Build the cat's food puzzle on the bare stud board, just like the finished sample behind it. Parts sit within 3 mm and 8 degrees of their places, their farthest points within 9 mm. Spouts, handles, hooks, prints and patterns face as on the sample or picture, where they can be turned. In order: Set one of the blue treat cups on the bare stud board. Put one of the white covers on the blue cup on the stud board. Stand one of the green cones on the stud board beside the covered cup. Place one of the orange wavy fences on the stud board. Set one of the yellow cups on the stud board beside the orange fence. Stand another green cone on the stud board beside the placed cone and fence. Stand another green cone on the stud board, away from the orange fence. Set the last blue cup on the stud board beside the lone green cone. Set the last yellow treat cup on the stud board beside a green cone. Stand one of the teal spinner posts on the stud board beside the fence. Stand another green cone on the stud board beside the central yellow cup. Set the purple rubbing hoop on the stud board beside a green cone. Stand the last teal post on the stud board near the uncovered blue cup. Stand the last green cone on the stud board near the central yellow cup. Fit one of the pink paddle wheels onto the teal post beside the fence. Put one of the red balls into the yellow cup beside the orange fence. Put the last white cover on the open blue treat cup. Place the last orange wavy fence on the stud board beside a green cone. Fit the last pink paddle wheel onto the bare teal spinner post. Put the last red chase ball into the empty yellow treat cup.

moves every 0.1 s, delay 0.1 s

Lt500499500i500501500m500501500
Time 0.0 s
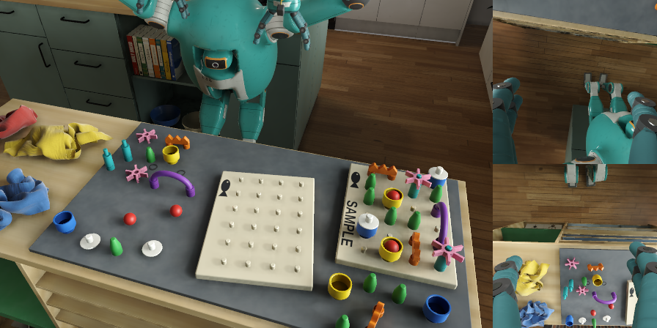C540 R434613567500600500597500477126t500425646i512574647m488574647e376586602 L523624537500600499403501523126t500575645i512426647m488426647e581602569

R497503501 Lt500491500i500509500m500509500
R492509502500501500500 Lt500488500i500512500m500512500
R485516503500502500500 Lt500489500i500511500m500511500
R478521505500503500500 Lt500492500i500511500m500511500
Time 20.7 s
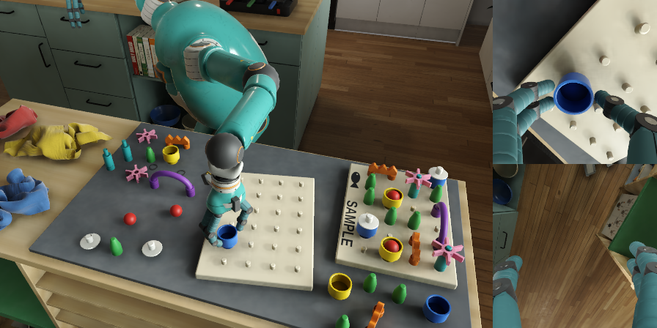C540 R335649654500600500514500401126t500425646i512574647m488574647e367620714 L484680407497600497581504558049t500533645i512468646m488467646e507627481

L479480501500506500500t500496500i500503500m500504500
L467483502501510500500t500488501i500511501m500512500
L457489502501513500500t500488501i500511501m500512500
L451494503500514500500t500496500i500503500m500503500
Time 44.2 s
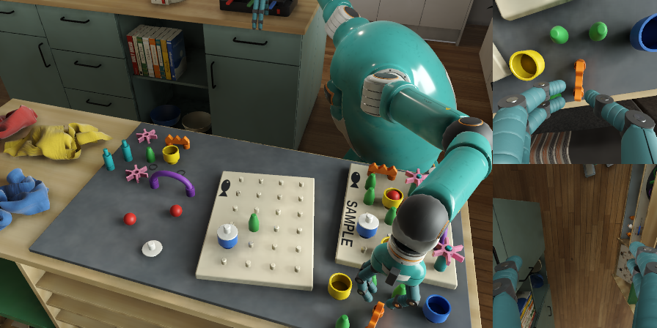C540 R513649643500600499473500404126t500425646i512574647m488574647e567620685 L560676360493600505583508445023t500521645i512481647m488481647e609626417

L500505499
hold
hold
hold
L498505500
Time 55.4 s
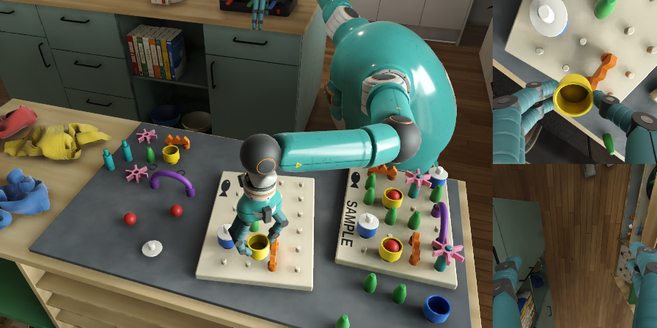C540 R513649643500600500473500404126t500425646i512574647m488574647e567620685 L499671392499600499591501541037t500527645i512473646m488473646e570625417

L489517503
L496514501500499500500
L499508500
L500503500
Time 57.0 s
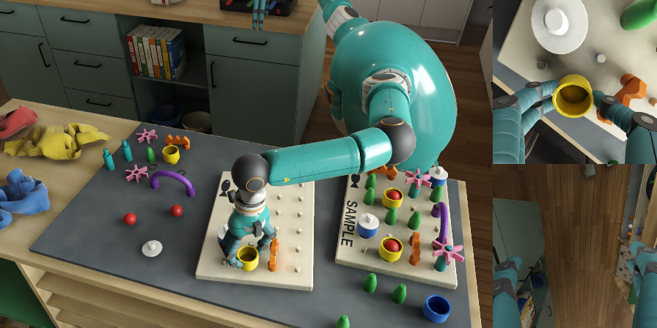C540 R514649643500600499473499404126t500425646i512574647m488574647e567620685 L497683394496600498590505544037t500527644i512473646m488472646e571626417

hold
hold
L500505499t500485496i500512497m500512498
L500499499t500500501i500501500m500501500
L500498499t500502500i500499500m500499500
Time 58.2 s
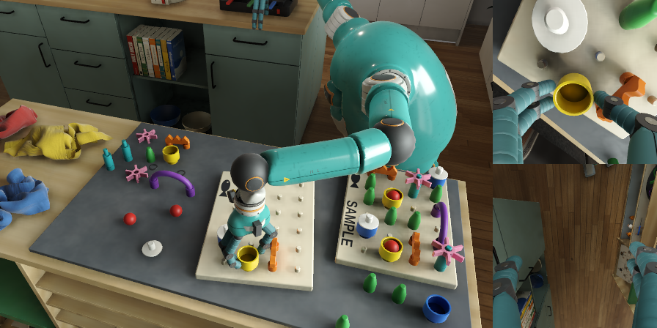C540 R513649643500600499473500404126t500425646i512574647m488574647e567620685 L497682393497600498590504544046t500531644i512469646m488468646e570626417

L500485500t500497501i500504500m500503500
L505478498500502500500m500504500
L510474493500504500500t500496500i500505500
L521477484500508500500t500496500i500505500m500504500
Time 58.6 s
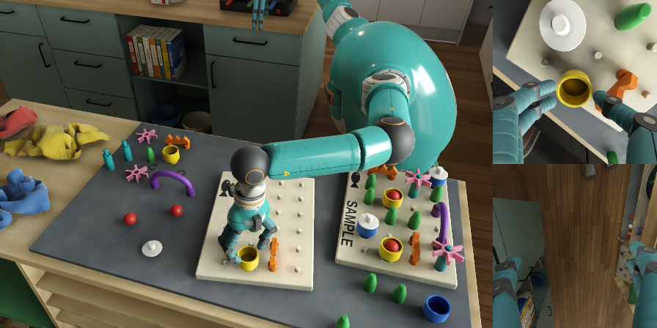C540 R513649643500600499473500404126t500425646i512574647m488574647e567620685 L497676393497600498590504542043t500530645i512470646m488470646e571625417

L531484476500513500500m500504500
L538492470500516500500t500494498i500504499m500504499
L540498469501517499500t500499500i500501500m500502500
L541501469501518499500t500494498i500505499m500504499
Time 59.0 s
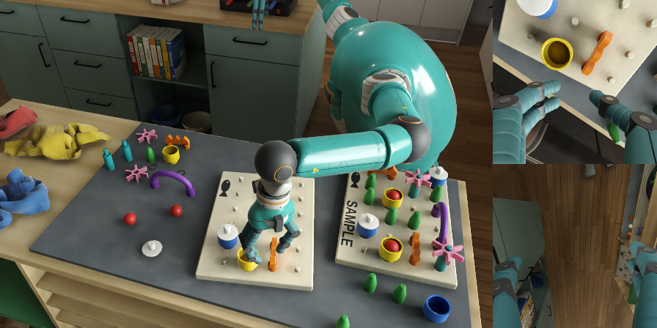C540 R513649643500600499473499404126t500425646i512574647m488574647e567620685 L511669382496600499597504523032t500525644i512476646m488475646e581624415

L541502469500518500500t500501501i500500501m500500501
L541502468500518500500t500496500i500504500m500503500
L540502469500517499500t500503502i500498501m500499501
L538504471500516499500
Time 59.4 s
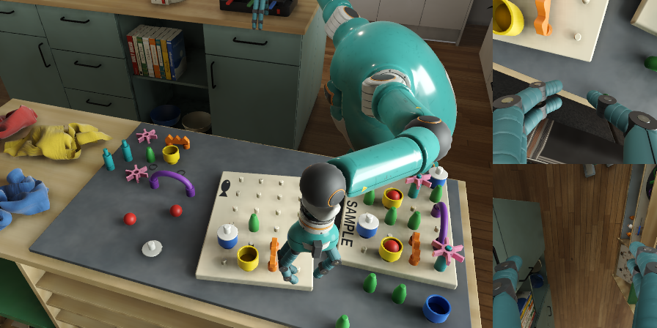C540 R513649643500600499473499404126t500425646i512574647m488574647e567620685 L529670368496600501600504497028t500522645i512478646m488477646e589624415

L534507473500515500500t500503501
L526512480500512500500e506505499
L517516487499508500500
L507515494
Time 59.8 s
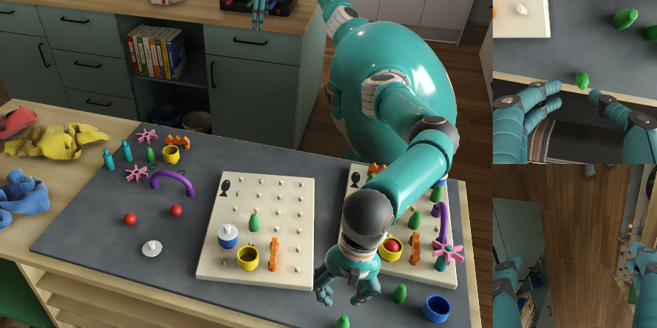C540 R513649643500600499473499404126t500425646i512574647m488574647e567620685 L541673359496600501598504479032t500525646i512476647m488476647e591624415

L503511498
hold
L500502499
hold
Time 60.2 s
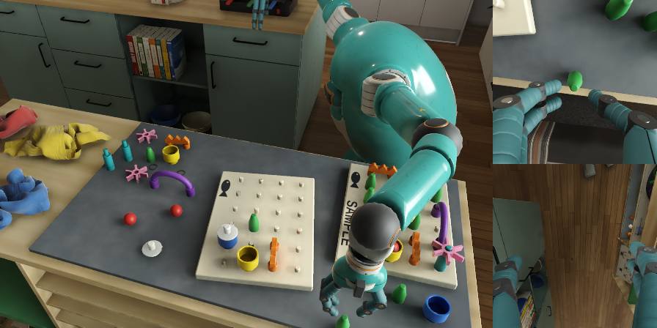C540 R513649643500600499473499404126t500425646i512574647m488574647e567620685 L543677357496600501597504476032t500525646i512476647m488476647e592625415

L500500500
L500500501
L499505500500501499500
L499512500
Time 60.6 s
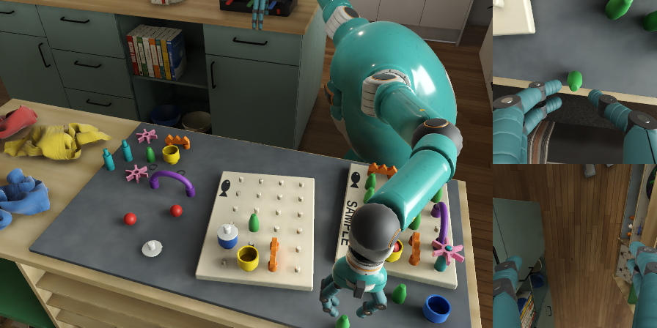C540 R513649643500600499473500404126t500425646i512574647m488574647e567620685 L543678357496600501597504476032t500525646i512476647m488476647e592625415

L499520500
L499523500
L499522500
L500518500t500495500i500505500m500504500
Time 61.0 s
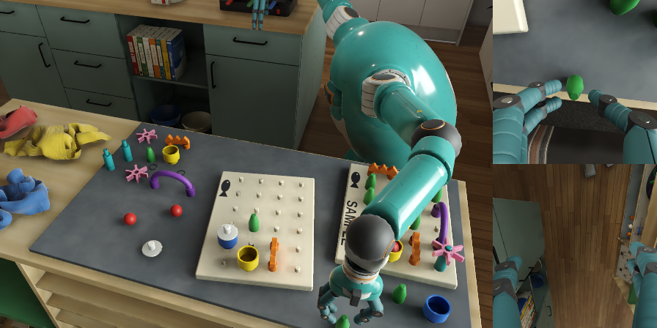C540 R513649643500600499473500404126t500425646i512574647m488574647e567620685 L543686357497600501597503475032t500525646i512476647m488476647e592626415

L500512500t500488500i500512500m500512500
L500507500t500492498i500506499m500506499
Lt500497500i500503500m500502500
Lt500492497i500506498m500506498
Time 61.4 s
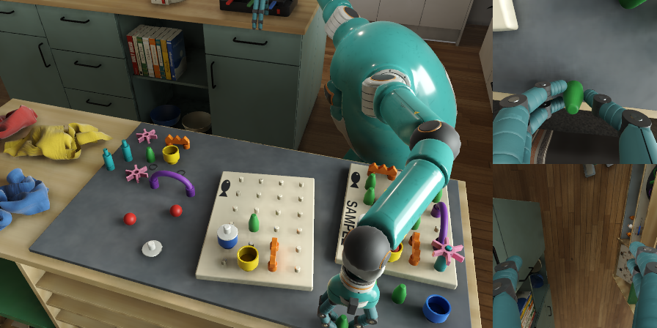C540 R513649643500600499473499404126t500425646i512574647m488574647e567620685 L542691357497600501597503475019t500518646i512482647m488482647e592626414

Lt500481493i500514495m500515495
Lt500472486i500522491m500523491
Lt500471485i500523490m500524490
hold
L500500500
L500493500
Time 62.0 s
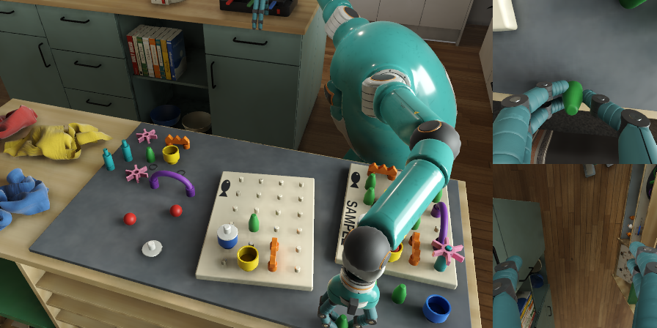C540 R513649643500600499473500404126t500425646i512574647m488574647e567620685 L543691357497600501597503475015t500516645i512484646m488483646e592626414

L500485500
L498476502
L495469506500502500500
L489467516500507500500
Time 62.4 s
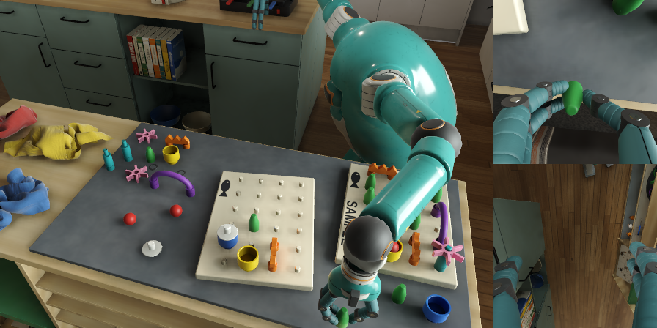C540 R513649643500600500473500404126t500425646i512574647m488574647e567620685 L542681358497600501597503474015t500516645i512484646m488483646e592625415

L482470528501511500500
L476478537501514500500
L472487542500516500500
L469493544500517500500
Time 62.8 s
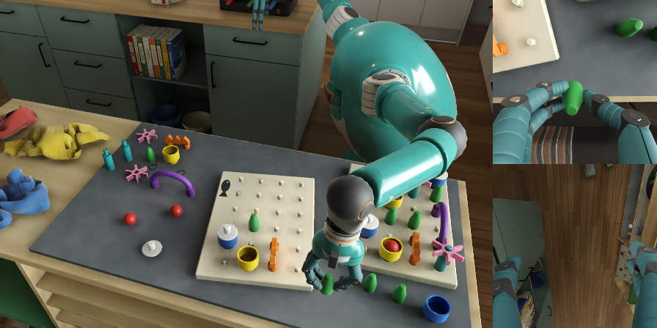C540 R513649643500600500473500404126t500425646i512574647m488574647e567620685 L532671373497600501590503456015t500516645i512484646m488483646e595624415

L469497544501517500500
L470499545501517500500
L470500546501518500500
L470499545501518500500
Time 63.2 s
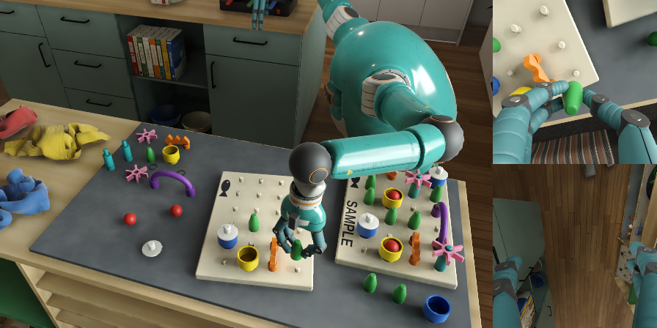C540 R513649643500600500473500404126t500425646i512574647m488574647e567620685 L520670392498600502575503434015t500516645i512484646m488483646e591623415

L469499545501517500500
L470499545501517500500
L470499545500517500500
L470499545500517500500
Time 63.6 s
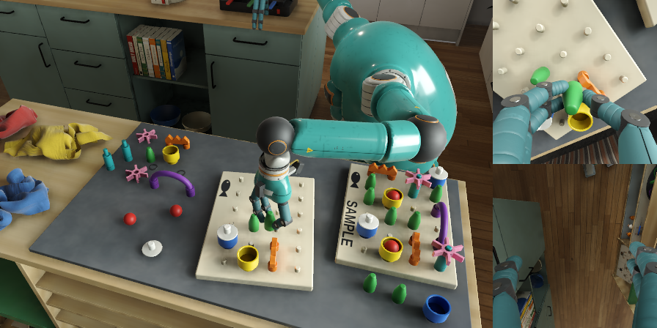C540 R513649643500600500473500404126t500425646i512574647m488574647e567620685 L507670412499600502556503417015t500516645i512484646m488483646e582623416

L469499545501518500500
L470499545501518500500e468498507
L470499545501517501500e468496509
L470498545500517501500e466494512
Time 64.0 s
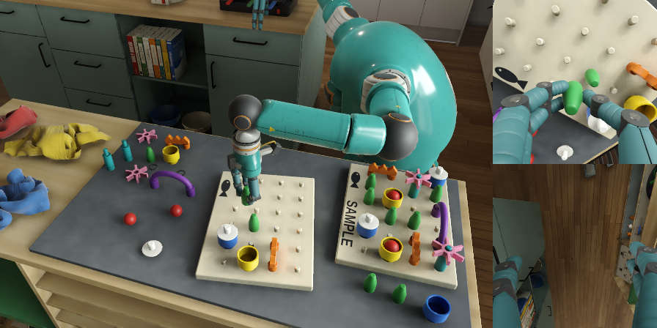C540 R513649643500600500473500404126t500425646i512574647m488574647e567620685 L494669432499600503532503405015t500516645i512484646m488483646e568623418

L470500545500517500500e463498514
L470499545500517500500e461499517
L471500543501517500500e462499519
L474499539501515500500
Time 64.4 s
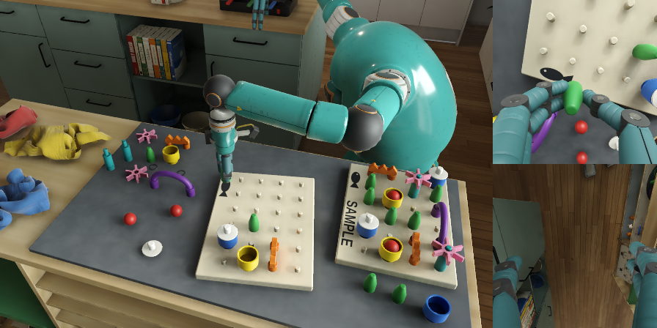C540 R513650643500600500473500404126t500425646i512574647m488574647e567620685 L483669449500600503510503401015t500516645i512484646m488483646e556622423

L479499533500512501500
L485500524500509501500
L489499515500506500500
L495500507500503500500
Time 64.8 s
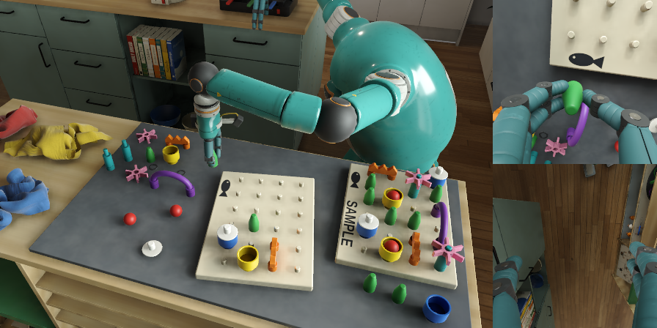C540 R513649643500600500473500404126t500425646i512574647m488574647e567620685 L474669462501600503492503400015t500516645i512484646m488483646e542622432

hold
L500500500
hold
B500500501
B502498507
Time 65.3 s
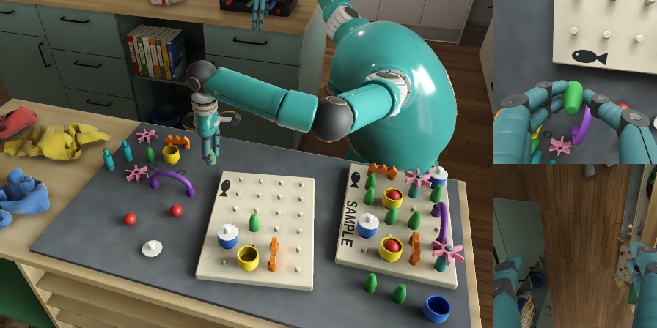C540 R513649643500600499473500404126t500425646i512574647m488574647e567620685 L474668463500600503491503400015t500516645i512484646m488483646e542622432

B506495520
B510492535
B513489548
B516486558
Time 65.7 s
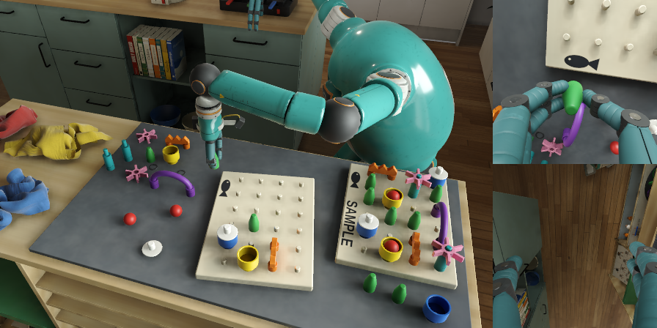C540 R504649638500600499481499402126t500425646i512574647m488574647e551620684 L478668455500600503499503400015t500516645i512484646m488483646e550622429

B519484567
B521483572
B521483574
B520484573
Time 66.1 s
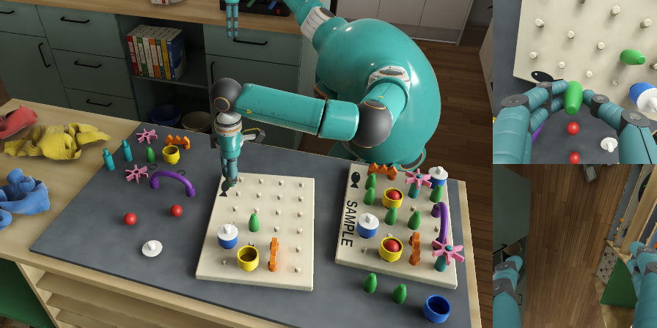C540 R483649624500600500498500400126t500425646i512574647m488574647e525620678 L489668439499600503516503401015t500516645i512484646m488483646e563622426

B519484570
B518486563
L500500500 B515488553
B512490541
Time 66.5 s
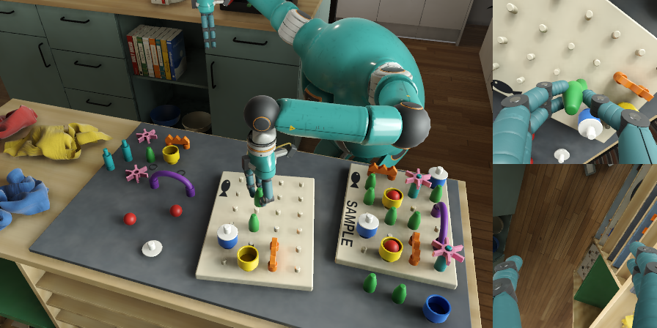C540 R460649599501600500521500402126t500425646i512574647m488574647e486620660 L508668422499600503538503408015t500516645i512484646m488483646e585622426

B508493528
B503497514
hold
hold
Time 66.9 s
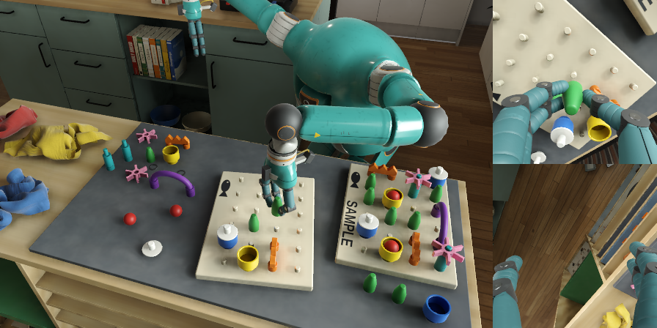C540 R454650591501600500528500404126t500425646i512574647m488574647e478620655 L515669417499600503545503411015t500516645i512484646m488483646e589622426

hold
hold
hold
hold
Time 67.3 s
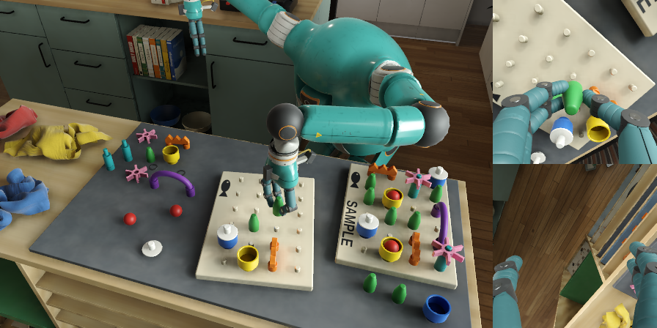C540 R454649591500600500528500404126t500425646i512574647m488574647e478620655 L515669417499600503545503411015t500516645i512484646m488483646e589622426

L497504502
L494510503500501500500
L493517503500502500500
L493522503500502500500
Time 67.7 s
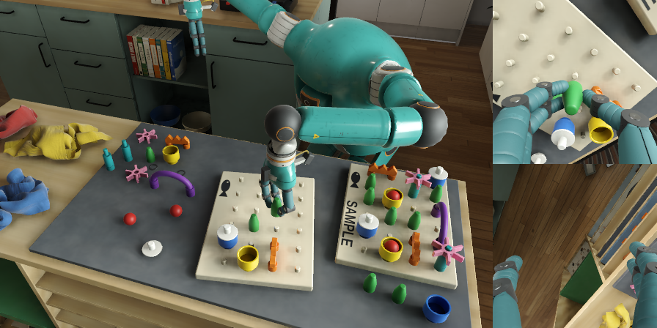C540 R455649591500600500528500404126t500425646i512574647m488574647e478620655 L514670418499600503544503410015t500516645i512484646m488483646e588623426

L496522502
L498518501
L500512501
L500506501
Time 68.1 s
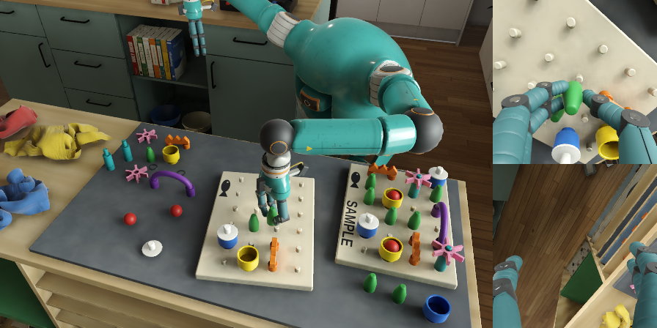C540 R454649591500600500528500404126t500425646i512574647m488574647e478620655 L512679418499600503543503410015t500516645i512484646m488483646e587626425

L500503500
hold
hold
Lt500473485m500524489
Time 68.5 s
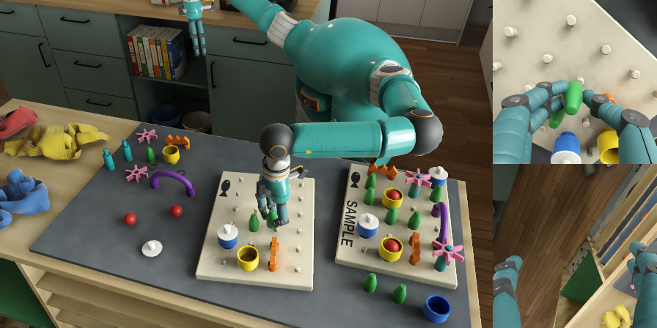C540 R454649591500600500528500404126t500425646i512574647m488574647e478620655 L512681419499600503543503410015t500516645i512484646m488483646e587627425

hold
L503500499499500500500
L505500498
L507501498499500500500
L506501498
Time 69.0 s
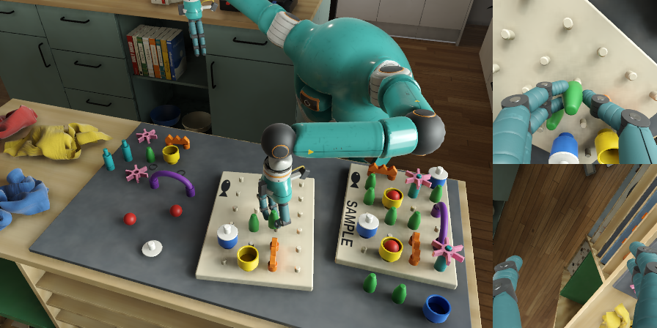C540 R454649591500600500528500404126t500425646i512574647m488574647e478620655 L513681418499600502543502410015t500516645i512484646m488483646e588626425

L504503499
L501506500
L500509500
L500511500
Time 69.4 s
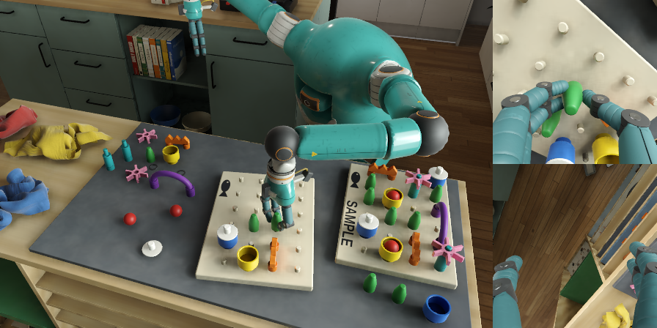C540 R454649591500600500528500404126t500425646i512574647m488574647e478620655 L514683418499600501543502410015t500516645i512484646m488483646e590627425

L500514500
L500517500
L500515500
Lt500472485m500522491
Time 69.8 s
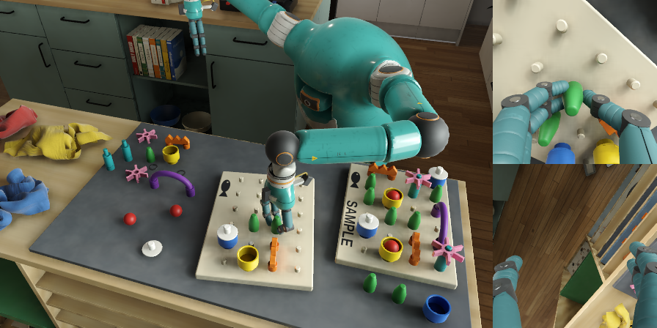C540 R455649591500600499528499404126t500425646i512574647m488574647e478620655 L514686418498600501543502410015t500516644i512485646m488483646e590628424

hold
hold
L500505499t500485494i500511496m500512496e499497501
L500499499t500501500i500501500m500501500
L500498500t500502500i500499500m500499500
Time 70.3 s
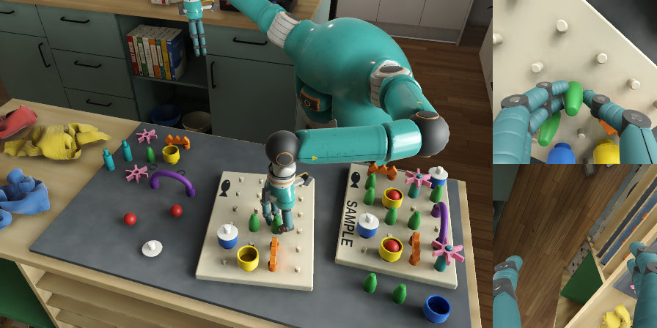C540 R455650591500600500528500404126t500425646i512574647m488574647e478621655 L514685418499600502543502410017t500517645i512484646m488482646e590627425

Lt500502500i500498500m500498500
Lt500503500i500497500m500497500
hold
Li500498500m500498500
Li500498500m500499500
L500499500t500502500i500497500m500499500
L500493500m500499500
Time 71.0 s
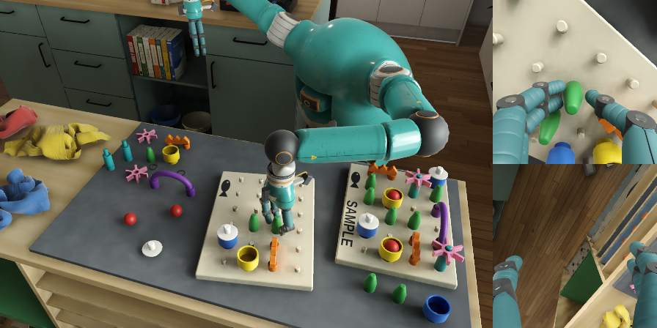C540 R454649591500600500528500404126t500425646i512574647m488574647e478621655 L514685418499600501543502410025t500521645i512480646m488479646e590627425

L500485500t500503500i500497500m500497500
L500475500t500503500
L501468499i500498500
L509465493500501500500
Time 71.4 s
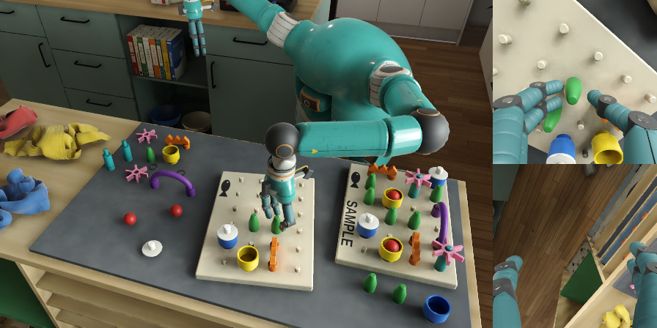C540 R454649591500600500528500404126t500425646i512574647m488574647e478621655 L515679418499600501543502410031t500524645i512477646m488476646e590625425

L519467486
L531477478500502500500
L539490473500503500500
L543500470501503500500e534499501
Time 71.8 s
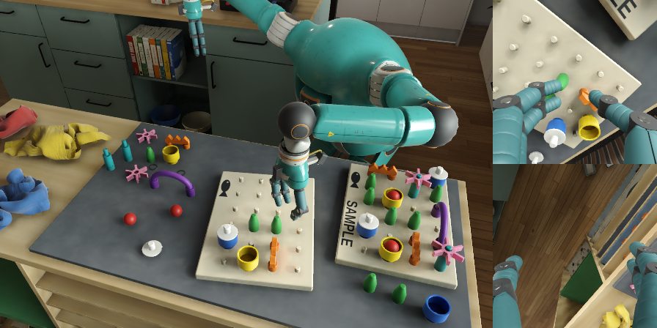C540 R454649591500600500528499404126t500425646i512574647m488574647e478621655 L524665411498600501540502409033t500526645i512476646m488476646e599622426

L543504469501503500500
L543505469500503500500
L543505470500504499500
L543504470500504499500
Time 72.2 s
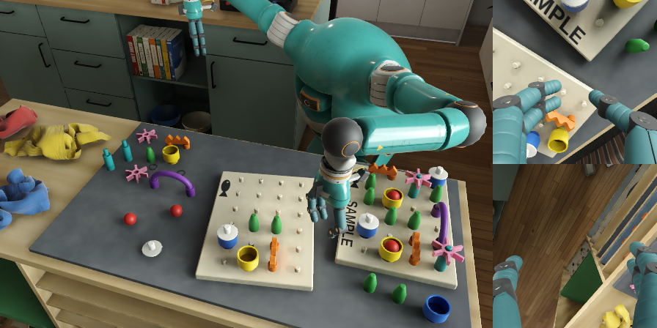C540 R454649591500600500528499404126t500425646i512574647m488574647e478620655 L543667397498600502536503407033t500526645i512476646m488476646e612623427

L543504470500503500500
L544504469500503500500
L543505470500503500500
L540507472500503499500
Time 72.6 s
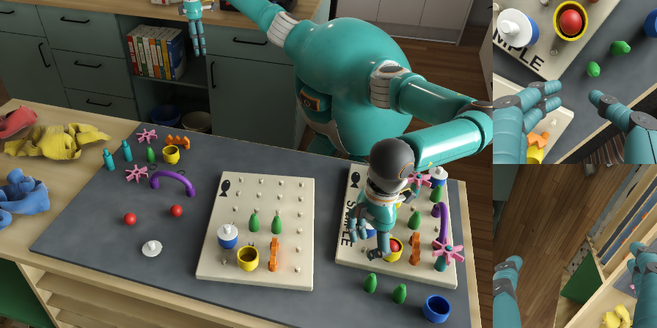C540 R455649591500600500528499404126t500425646i512574647m488574647e478620655 L561669384498600503531503405033t500526645i512476646m488476646e621624429

L536509475500503499500
L527514481
L517517488500501500500
L509515494
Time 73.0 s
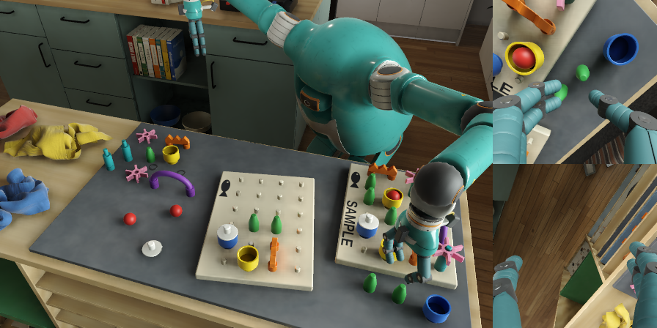C540 R455649591500600500528499404126t500425646i512574647m488574647e478620655 L575674374499600504528504404033t500526645i512476646m488476646e624625429

L504511498
L500506500
hold
hold
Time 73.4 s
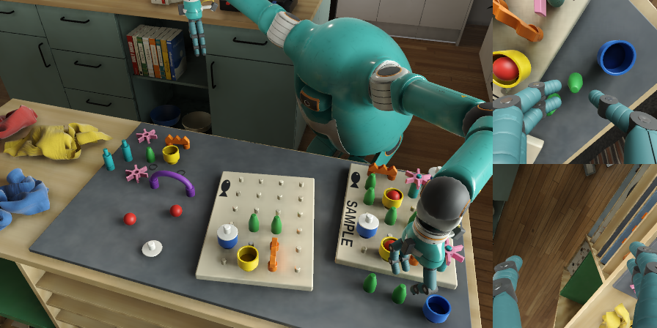C540 R455649591500600500528500404126t500425646i512574647m488574647e478620655 L576678373499600503528504404033t500526645i512476646m488476646e624626429

L500500500
L500501500
L499505500
L498511500
L498518499
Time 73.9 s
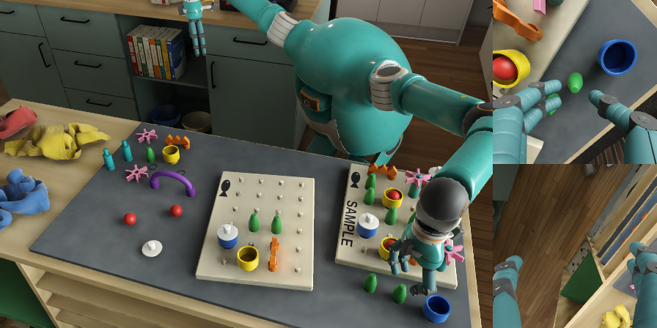C540 R455649591500600500528500404126t500425646i512574647m488574647e478620655 L576679373499600504528504404033t500526645i512476646m488476646e624626429

L499523499
L500522500
L500517500t500497500i500504500m500504500
L500511500t500489500i500512500m500511500
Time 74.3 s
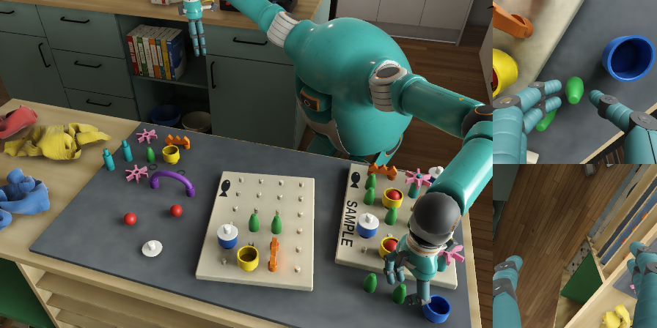C540 R454649591500600500528500404126t500425646i512574647m488574647e478620655 L576688373499600504528504404033t500526645i512476646m488476646e624627429

L500507500m500511500
L500503500t500498499i500502499m500502499
Lt500490496i500507497m500508497
Lt500479490i500516493m500516493
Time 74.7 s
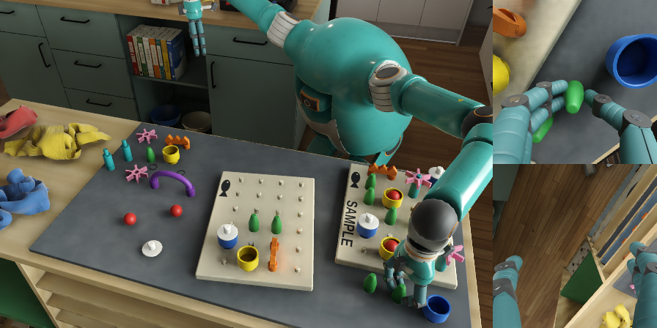C540 R454649591500600500528499404126t500425646i512574647m488574647e478620655 L576690373499600504528504404019t500519646i512483647m488482647e624628429

Lt500473486i500520491m500521491
Lt500475487i500520491
Lt500475487i500521491m500522491
L500499500
